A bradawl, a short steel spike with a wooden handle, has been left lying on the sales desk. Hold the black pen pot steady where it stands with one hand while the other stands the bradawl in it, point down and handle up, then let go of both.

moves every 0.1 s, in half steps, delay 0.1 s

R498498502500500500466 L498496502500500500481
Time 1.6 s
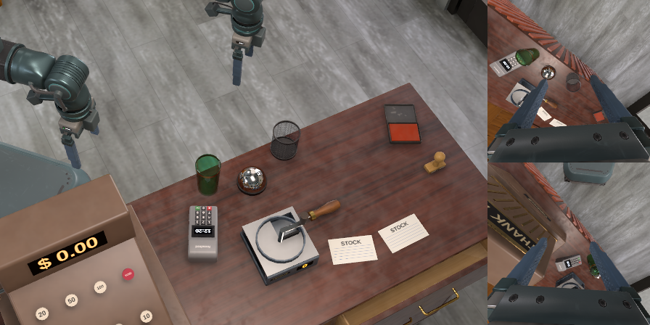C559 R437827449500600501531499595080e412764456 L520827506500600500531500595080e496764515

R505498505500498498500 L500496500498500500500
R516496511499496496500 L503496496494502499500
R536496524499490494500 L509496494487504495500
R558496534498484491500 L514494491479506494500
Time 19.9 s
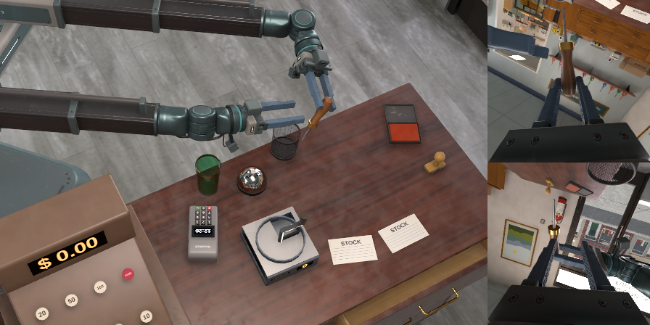C559 R554851499593522530466516593038e470836482 L568839491519503402589541519027e530836556

R472550547508502530500 L447482538501506465500
R476548530506502530500 L448484532500506469500
R478540516505502526500 L456486526501506474500
R484528507504502519500 L468488516500504482500
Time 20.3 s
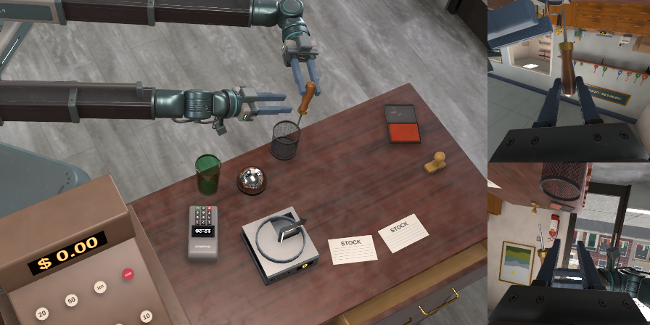C559 R549861508587539530465504594030e469836488 L558837499516500401597518515027e522836562

R489516502503500513500 L480490510500502490500
R494504499501500506500
R496498497 L496494501
hold
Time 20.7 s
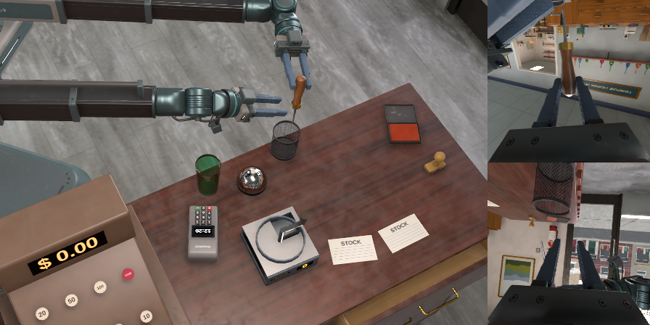C559 R547865509584545531466500594030e469836488 L555836501514499401598511514027e521836564

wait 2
R498494500
R498500500 L498500500
R498512500e502518500 L498512500e504518501
R498530500e502532500 L498530500e504532501
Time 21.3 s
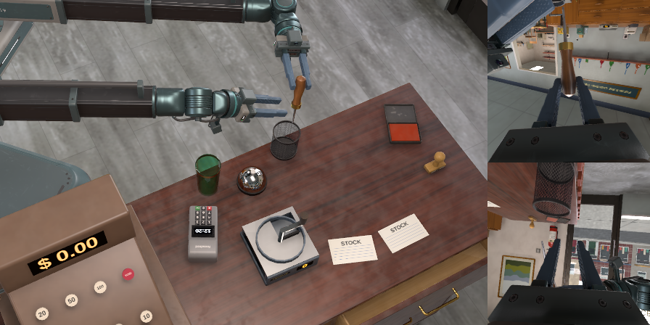C559 R547866509584545531466500594030e469837488 L555837501514499401598511514027e521837564

R498544500e502544500 L498542500e502544498
R498544500e502546500 L498544500e502546498
R498536500e500542500 L496534499e502542498
R498518500e500524498 L496518499e502524498
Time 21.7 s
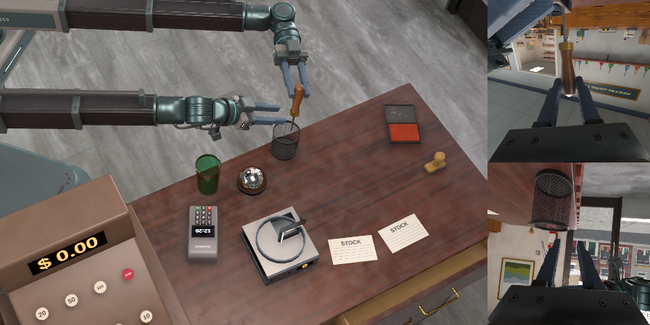C559 R547876509584545531466500594030e470847488 L555847501514499401598512514027e521847564

hold
hold
hold
hold
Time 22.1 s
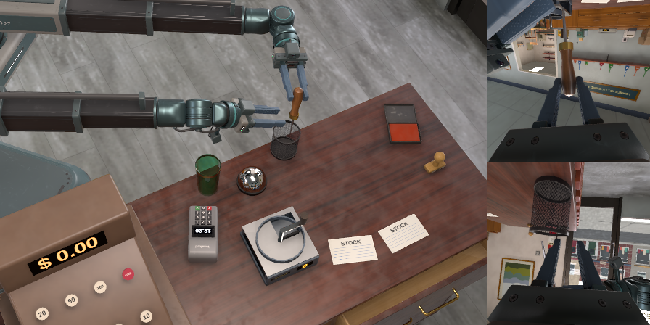C559 R547876509584545531466500594030e470848488 L555848501514499401598511514027e521848564

R500502498500500502500
R507510497499500506500
R511516498496500509500
R513520498496500511500
R508516502496500509500
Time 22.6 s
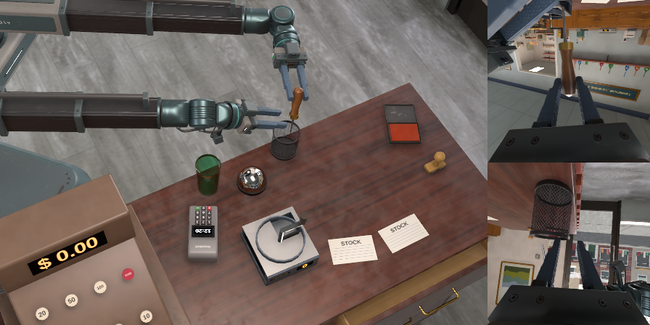C559 R549880508581550530466500594030e474848489 L555848501514499401598511514027e521848564

R504510501496500507500
R500502500
R500498498
hold
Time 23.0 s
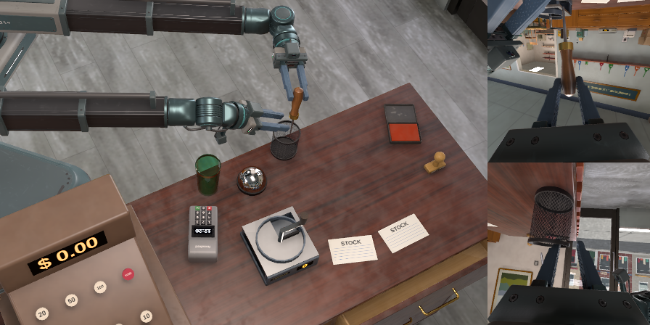C559 R551882509579554529465500594030e476848489 L555848501514499401598511514027e521848564

R498496500502500500470
hold
hold
hold
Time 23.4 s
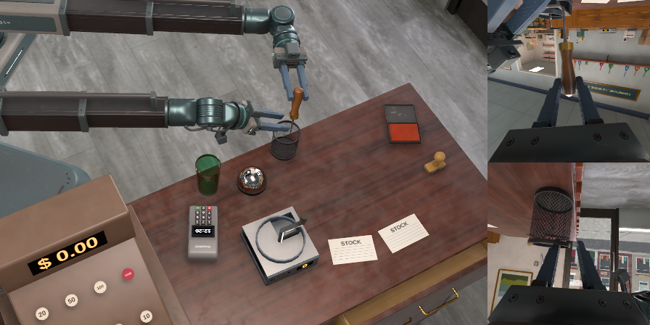C559 R551882509579554529465500594030e476848489 L555848501514499401598511514027e521848564

hold
hold
hold
hold
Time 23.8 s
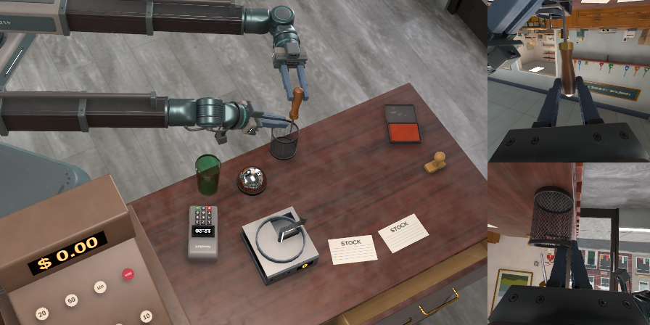C559 R551882509579554529466500594006e476848489 L555848501514499401598511514027e521848564

L499498496502500500500
L502506490504502503500
L503520484511502506500
L506538481518504512500
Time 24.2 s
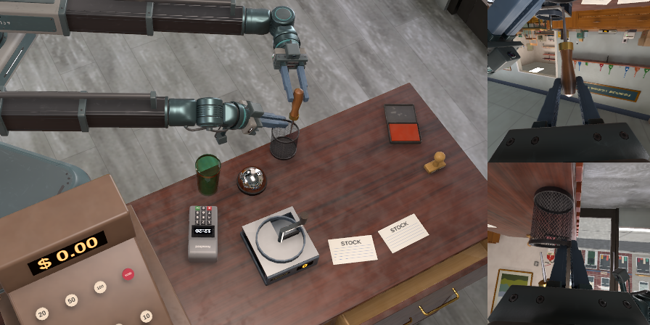C559 R551882509579554529466499594006e476848489 L556849500514501401598513514027e522848562

L507548477523504515500
L507554475525504515500
L504554478525504515500
L503550484523502515500
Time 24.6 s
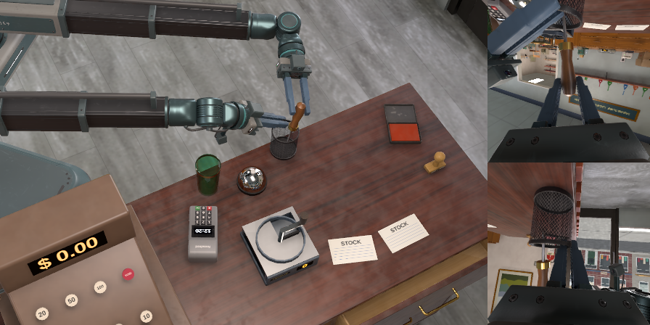C559 R551882509579554529465499594006e476848489 L557860495510519402597521514027e526848557

L502542490520502512500
L499534494518502510500
L498526498515502507500
L498520498511502506500
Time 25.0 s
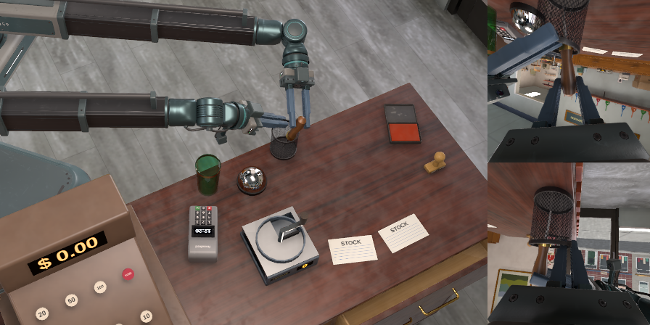C559 R551882509579554529465499594006e476848489 L558869493506532406595526515027e529848555

L498514500509502506500
L498508500
L498502500504500501500
hold
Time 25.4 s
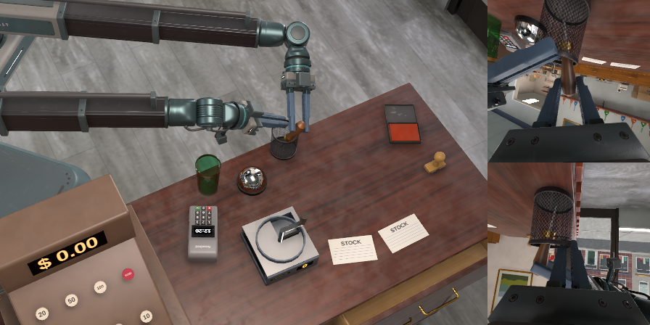C559 R551882509579554529465499594006e476848489 L558873493504539408594529516027e530848553

hold
hold
L500494500500500500525
hold
hold
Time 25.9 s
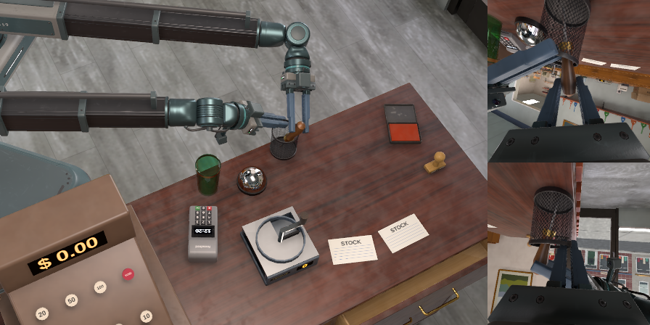C559 R551882509579554529465499594006e476848489 L558873493503539408594530516027e530848553

hold
hold
hold
hold
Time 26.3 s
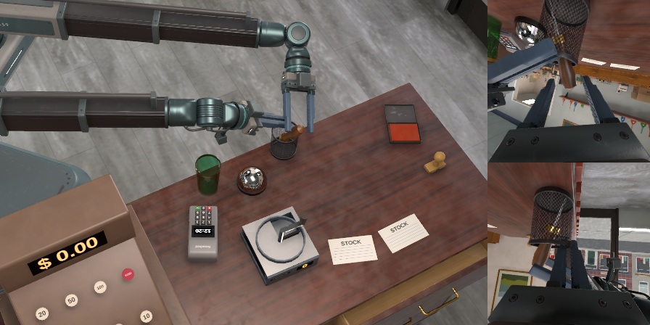C559 R551882509579554529465499594006e476848489 L558873493504539408594529516052e531848553

hold
R498496500498500500517
hold
hold
hold
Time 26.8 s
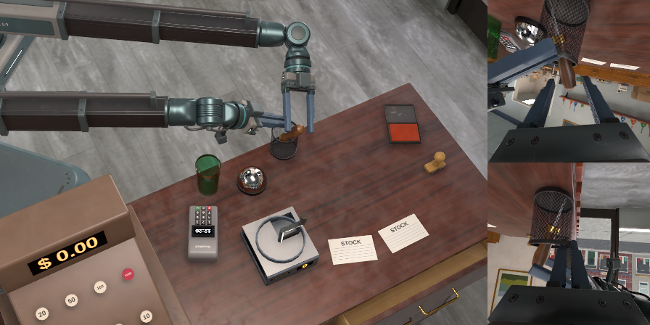C559 R551882509579554529465500594006e476848489 L558873493504539408594529516052e531848553

hold
hold
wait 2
R498494500500500498500 L498492502498500500500
R498492500 L496488507496500499500
